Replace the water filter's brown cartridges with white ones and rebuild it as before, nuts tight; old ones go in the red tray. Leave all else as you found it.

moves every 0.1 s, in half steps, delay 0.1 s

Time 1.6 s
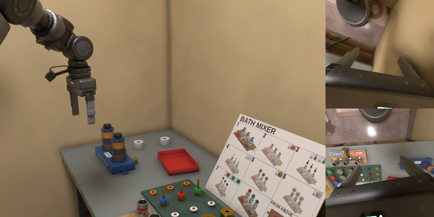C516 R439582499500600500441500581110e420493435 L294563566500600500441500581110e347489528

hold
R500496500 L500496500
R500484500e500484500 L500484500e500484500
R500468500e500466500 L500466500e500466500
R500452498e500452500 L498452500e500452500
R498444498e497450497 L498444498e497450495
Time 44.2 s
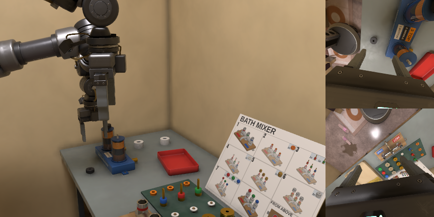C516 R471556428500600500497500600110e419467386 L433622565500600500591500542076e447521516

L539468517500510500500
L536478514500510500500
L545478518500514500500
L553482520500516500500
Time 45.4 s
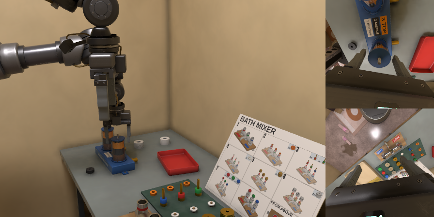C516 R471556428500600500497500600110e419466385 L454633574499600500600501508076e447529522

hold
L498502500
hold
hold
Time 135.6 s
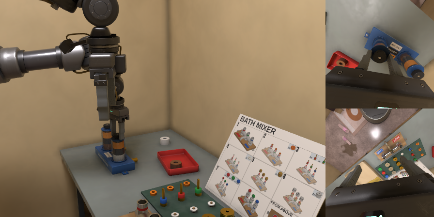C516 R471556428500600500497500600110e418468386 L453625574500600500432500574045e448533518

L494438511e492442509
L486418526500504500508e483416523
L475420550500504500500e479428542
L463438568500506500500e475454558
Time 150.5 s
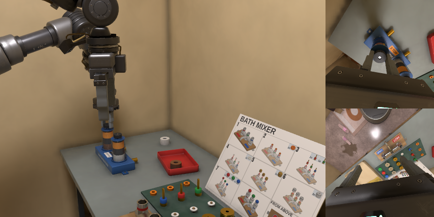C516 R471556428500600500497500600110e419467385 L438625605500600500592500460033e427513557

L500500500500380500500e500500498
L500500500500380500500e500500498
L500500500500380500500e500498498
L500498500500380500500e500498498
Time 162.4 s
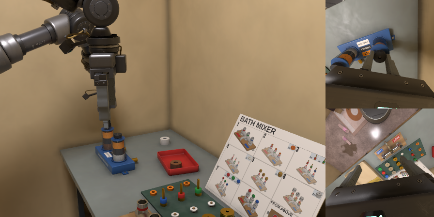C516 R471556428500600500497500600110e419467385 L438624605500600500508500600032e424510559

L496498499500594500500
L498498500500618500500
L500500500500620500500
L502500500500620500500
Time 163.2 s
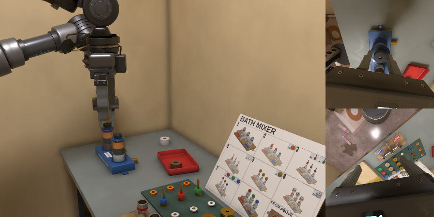C516 R471556428500600500497500600110e419467385 L437624605500600500599500515042e432519553

L500500500500618500500
L500500500500620500500
L500498500500618500500
L500498500500618500500
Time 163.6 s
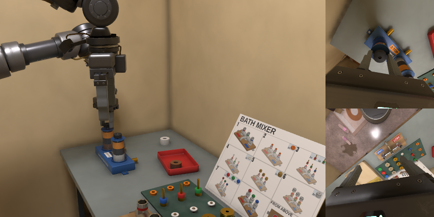C516 R471556428500600500497500600110e419467385 L437624605500600500578500437042e436526550

L500500500500620500500e508524491
L498500500500618500500e502512498
L498500500498620500500e500504502
L498500500498618500500e500498500
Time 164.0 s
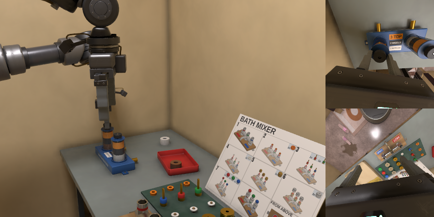C516 R471556428500600500497500600110e419467385 L437624605500600501506501400042e437531548

L500500500500618500500e500500500
L500500500500618500500e500498500
L500500498500604502484e497494503
L498500500500528500500
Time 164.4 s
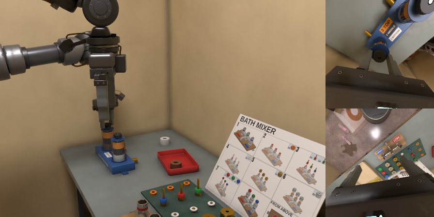C516 R471555428500600500497500600110e419467385 L437624605500600500431500428042e437531548

L500498500500442500500
L500498500500392500500e490466508
L498498498500382500500
L498498498500380500500
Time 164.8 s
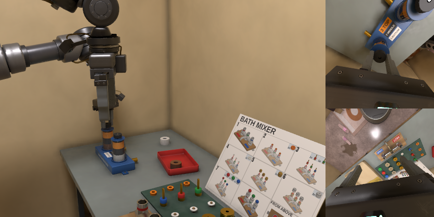C516 R471556428500600500497500600110e419467385 L437624605500600500444500417033e436527550

L498498500500380500493
L498498500500380500500e483464515
L498498500500380500500
L498498500500382500500
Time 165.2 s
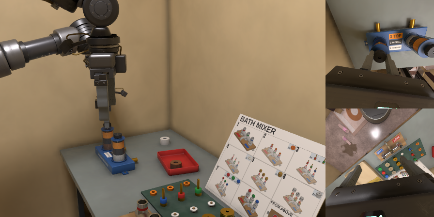C516 R471556428500600500497500600110e419467385 L437624605500600500524500403033e433521552

L498498500500382500500
L498498500500380500500e475468519
L498498500502380500500
L498498500502380500500
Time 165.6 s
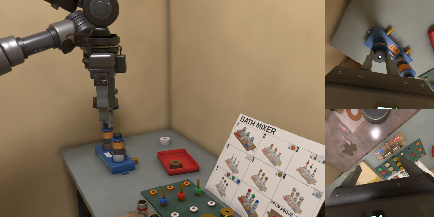C516 R471556428500600500497500600110e419467385 L438624605500600500588500452033e429514556

L498498500500380500500e488486508
L498498500500382500500e495496503
L498498500500382500500e502502498
L498496500500382500500e502500498
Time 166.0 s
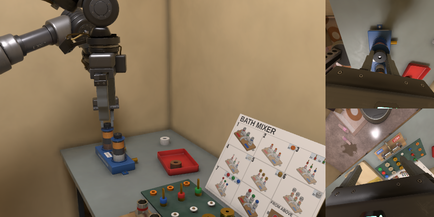C516 R471556428500600500497500600110e419468385 L438624605500600500595500533033e426511558

L498496500500380500500e498496502
L498496500500382500500e496494501
L498494500500388500500
L498494500500426500500
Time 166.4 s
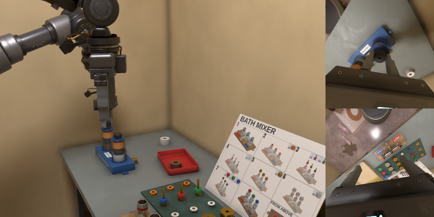C516 R471556428500600500497500600110e419468385 L438623605500600500540500592033e426510558

hold
L498500500
hold
hold
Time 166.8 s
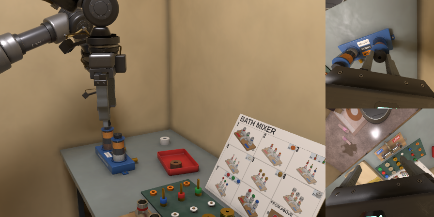C516 R471556428500600500497500600110e419467385 L438623605500600500508500600033e424509559

L498484500
L496468499
L487460501
L477468501500504500500
L467488503500510500500
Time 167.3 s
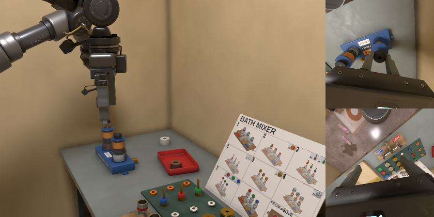C516 R471556428500600500497500600110e419468386 L437618605500600500509500600033e423505558

L458510507500516502500
L438532511500522502500
L419548515500528500500
L407558515500532500500
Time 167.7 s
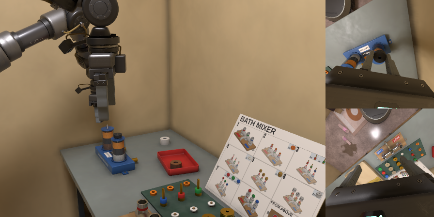C516 R471556428500600500497500600110e419468385 L428619606499600500519500598033e422505559

L409560515500532500500
L426560511500528500500
L449564507500526500500
L471582504500526500500
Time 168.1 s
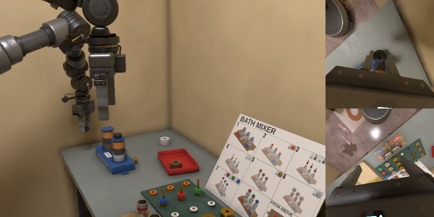C516 R471555428500600500497500600110e419468385 L410631609500600500539500592033e419515567

L483598502500528500500
L491598502500528500500
L498580502500522498500
L500556500502514498500
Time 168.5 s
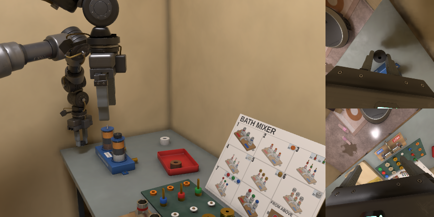C516 R471556428500600500497500600110e419468385 L406649610499600500556501583033e419531572

L498534498e507538497
L500514498500502500500e507524495
L500504498
hold
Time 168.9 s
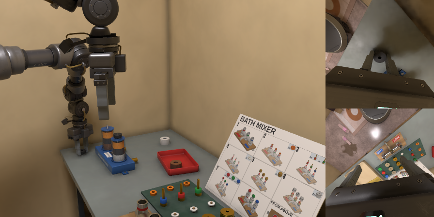C516 R471555428500600500497500600110e419467385 L406658610500600500561500579033e419540572

hold
hold
hold
hold
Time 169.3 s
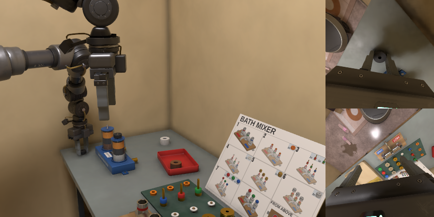C516 R471555428500600500497500600110e419467385 L406658610500600500562500579033e419540572

L502500498
hold
hold
hold
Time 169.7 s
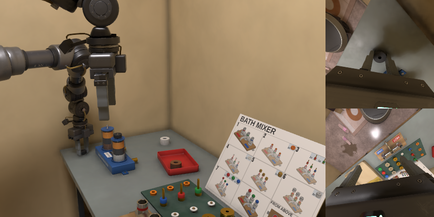C516 R471556428500600500497500600110e419467385 L406658610500600500561500579033e419541572

L500500500500500500513
hold
hold
hold
hold
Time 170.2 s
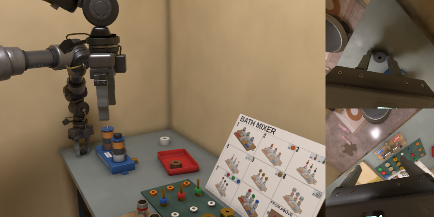C516 R471556428500600500497500600110e419467385 L406658610500600500561500579046e419541572

hold
L498492498500502500500
L498478498500504500500
L502456498500510500500
L506430499500516500500
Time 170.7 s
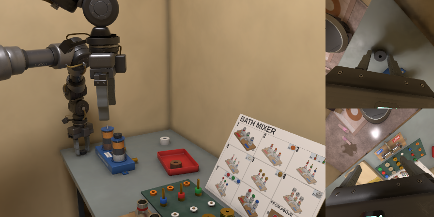C516 R471556428500600500497500600110e419467385 L406655610500600500563500578046e420539571

L515412497500518500530
L526406495500520500500
L541406492500522500500
L551410491500526500500
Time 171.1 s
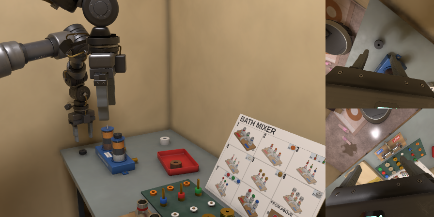C516 R471556428500600500497500600110e419467386 L410638609500600500573500569068e423527567

L564414489500530500500
L572420489500528502500
L574432487500528502500
L570446489500528500500
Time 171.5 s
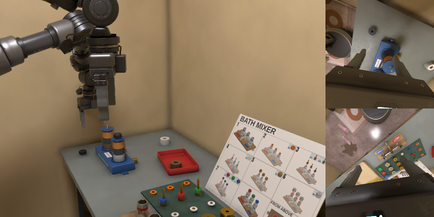C516 R471556428500600500497500600110e419467385 L423621607500600500584500554076e427515558

L559466490500526500500
L542488493500520500500
L532516495500520500500
L528544496500524498500
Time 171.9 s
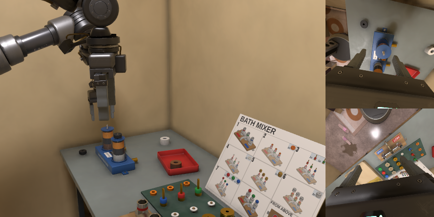C516 R471556428500600500497500600110e419467385 L434616605499600500592500538076e430511552

L523568497500526498500
L513584499500524500500
L504580501500518500500
L500558500500512500500
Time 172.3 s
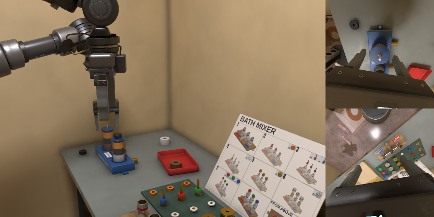C516 R471556428500600500497500600110e419467385 L438630605500600500597500522076e433522553

L498532500500508500500
hold
hold
hold
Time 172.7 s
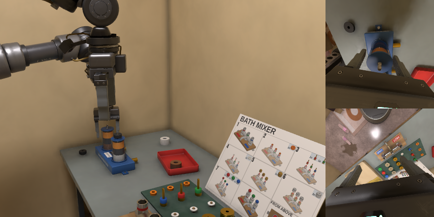C516 R471555428500600500497500600110e419467385 L438636605500600500598500517076e433529554

L500500500
hold
hold
hold
L500500500
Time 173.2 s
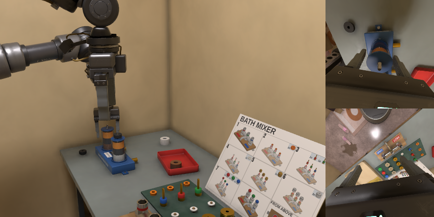C516 R471556428500600500497500600110e419467385 L438636605500600500598500518076e433529554

hold
hold
hold
L498500500500500500477
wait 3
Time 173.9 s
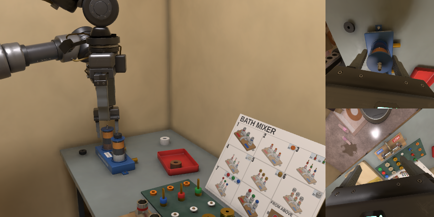C516 R471556428500600500497500600110e419467385 L438636605500600500598500518062e433529554

L500500500
hold
L500492500500500500495
L500478500
L500452500
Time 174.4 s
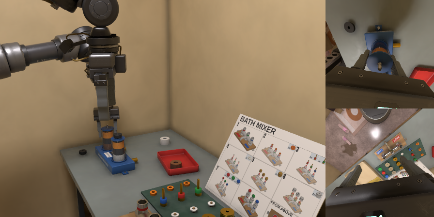C516 R471556428500600500497500600110e419467385 L438635605500600500598500518057e433529554

L500424498
L500400498
L500388498
L497388497
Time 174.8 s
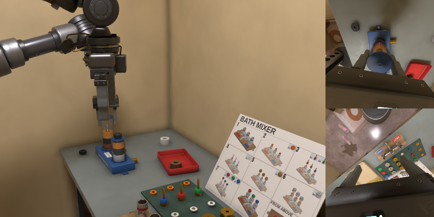C516 R471556428500600500497500600110e419467386 L438619605500600500598500518057e433518552

L493396494
L490418490
L486446487
L483474484500506500500
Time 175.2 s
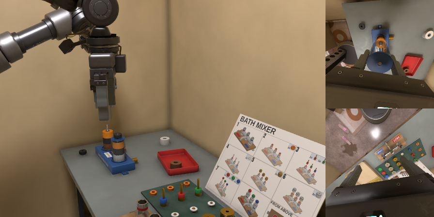C516 R471556428500600500497500600110e419467386 L436600604500600500598500518057e430504547

L480494481500516500500e501486486
L471516473500526500500e510500482
L461538463500532500500e521520480
L451560453500536500500
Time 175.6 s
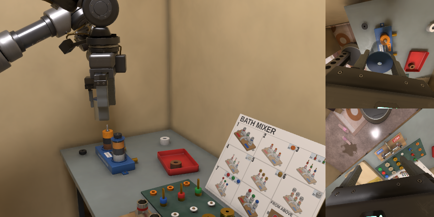C516 R471556428500600500497500600110e419467385 L431601599500600500600500505057e430501544

L448574448500538500500
L447580450500536502500
L454576457500534502500
L463564465500530500500
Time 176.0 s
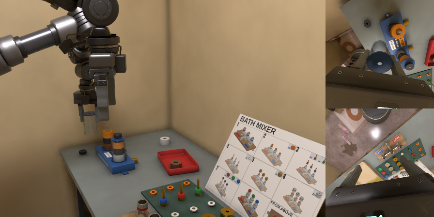C516 R471556428500600500497500600110e419467385 L421615589500600500598500479057e437510540

L474552476498524500500
L483556484498522500500
L490574490500524500500
L493586492500526500500
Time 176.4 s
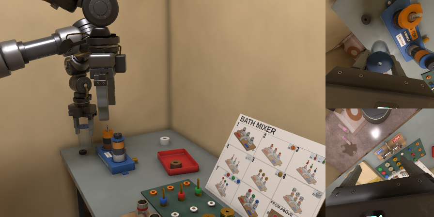C516 R471555428500600500497500600110e419467385 L416628585500600500593500462057e439521541

L497580497500524500500
L498562500500518500500
L498542500500510500500
L500524500
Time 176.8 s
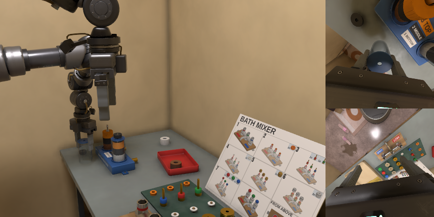C516 R471556428500600500497500600110e419467385 L416643584500600500586500449057e441535542

hold
L500500498
hold
hold
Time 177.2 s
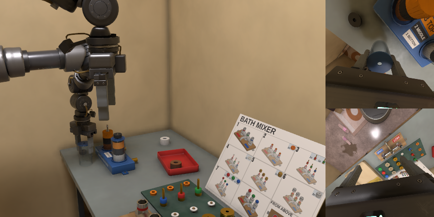C516 R471556428500600500497500600110e419467385 L416645584500600500586500448057e441538543

L500500500500502500515
hold
hold
hold
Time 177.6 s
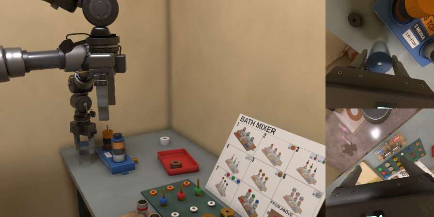C516 R471556428500600500497500600110e419467385 L416645584500600500585500447072e441538542

L500496500
L500484500
L500468500
L502444500
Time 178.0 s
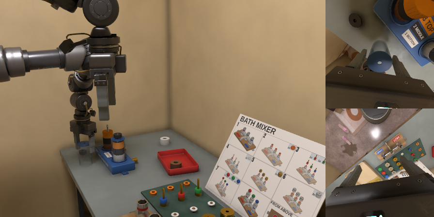C516 R471556428500600500497500600110e419467385 L416643584500600500585500447072e441537542

L503424503e495434495
L512424511
L519438518500500498492
L520460521505502497500
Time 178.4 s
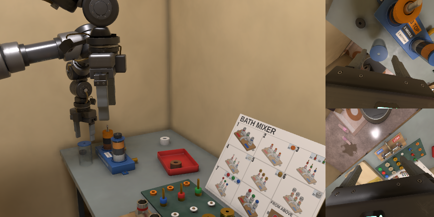C516 R471555428500600500497500600110e419467385 L417629586500600500585500447072e440526541

L520476521510508492500
L526484524517512487500
L532484532520516482500
L541486539523518480500
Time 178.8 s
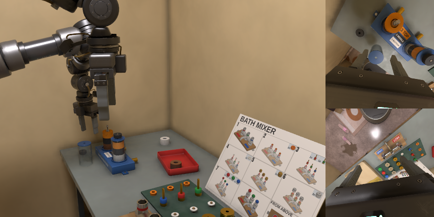C516 R471556428500600500497500600110e419467385 L422624591507599508582499442064e440521539

L548488545525520479500
L553492550525520479500
L553496548525520479500
L544500540522516482500
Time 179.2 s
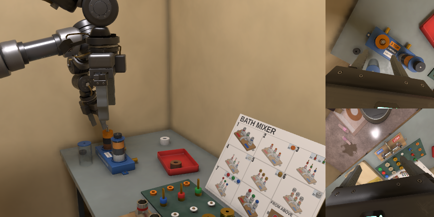C516 R471555428500600500497500600110e419467385 L432622600523595522573498432064e440521539

L532504530517514485500
L522516519510508490500
L515532514505504495500
L509558508
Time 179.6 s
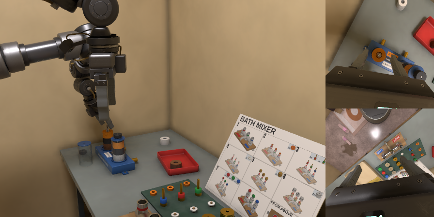C516 R471555428500600500497500600110e419467385 L438624605533589530567500426064e440525541

L503580505e501564513
L500584502e499564514
Re498500500 L500570500e498554508
L498548498e498540502
